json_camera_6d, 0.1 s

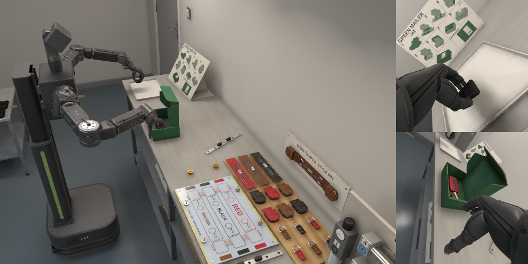R -233 0 1804, -1 83 55, 30 -53 80, 81, tips 13 -10 103, 18 89 104, 4 90 105, -11 90 102, -24 88 86. L -429 -374 2454, 0 83 55, -97 14 -22, 29, tips 13 -15 105, 18 -57 105, 4 -57 105, -11 -52 102, -23 -52 92. Base. Camera 1947, 1 -83 -55
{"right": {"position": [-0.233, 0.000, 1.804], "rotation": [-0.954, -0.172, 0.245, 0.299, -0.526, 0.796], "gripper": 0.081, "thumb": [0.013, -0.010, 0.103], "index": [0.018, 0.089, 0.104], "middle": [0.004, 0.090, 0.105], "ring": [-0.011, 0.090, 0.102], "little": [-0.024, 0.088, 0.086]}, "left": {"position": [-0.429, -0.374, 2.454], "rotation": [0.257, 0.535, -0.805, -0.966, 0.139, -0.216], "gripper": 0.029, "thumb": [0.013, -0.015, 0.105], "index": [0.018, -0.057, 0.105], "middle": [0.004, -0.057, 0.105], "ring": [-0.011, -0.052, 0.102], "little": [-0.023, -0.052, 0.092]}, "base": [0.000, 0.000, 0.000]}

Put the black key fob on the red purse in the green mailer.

{"right": {"position": [-0.232, 0.000, 1.804], "rotation": [-0.954, -0.172, 0.245, 0.299, -0.526, 0.796], "gripper": 0.081, "thumb": [0.013, -0.010, 0.103], "index": [0.017, 0.089, 0.104], "middle": [0.003, 0.090, 0.105], "ring": [-0.011, 0.090, 0.102], "little": [-0.024, 0.087, 0.086]}, "left": {"position": [-0.410, -0.360, 2.394], "rotation": [0.217, 0.541, -0.813, -0.976, 0.128, -0.176], "gripper": 0.014, "thumb": [0.013, -0.028, 0.103], "index": [0.017, -0.050, 0.104], "middle": [0.004, -0.053, 0.104], "ring": [-0.010, -0.052, 0.101], "little": [-0.023, -0.052, 0.092]}, "base": [0.000, 0.000, 0.000]}
